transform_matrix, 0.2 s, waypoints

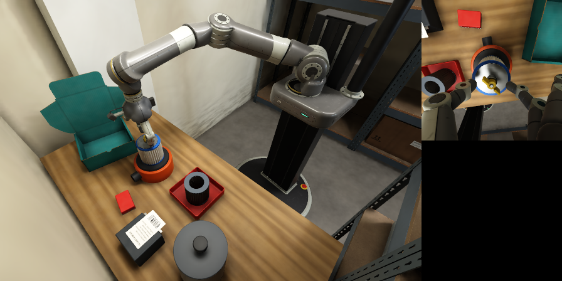R 689 -280 225, 0 0 -100, -11 -99 0, 62, tips 0 -44 176, 30 124 157, 0 41 178, -30 125 157. Base. Camera 884 342 811, -46 -52 -72, -76 65 1
matrix: 0.994 -0.111 -0.003 0.689 -0.111 -0.994 -0.003 -0.280 -0.003 0.003 -1.000 0.225; gripper: 0.062; thumb: 0.000 -0.044 0.176; index: 0.030 0.124 0.157; middle: 0.000 0.041 0.178; ring: -0.030 0.125 0.157
base: 0.000 0.000 0.000

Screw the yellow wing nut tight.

matrix: 0.994 -0.111 -0.004 0.688 -0.111 -0.994 -0.002 -0.280 -0.003 0.003 -1.000 0.225; middle: 0.000 0.042 0.178; ring: -0.030 0.124 0.157
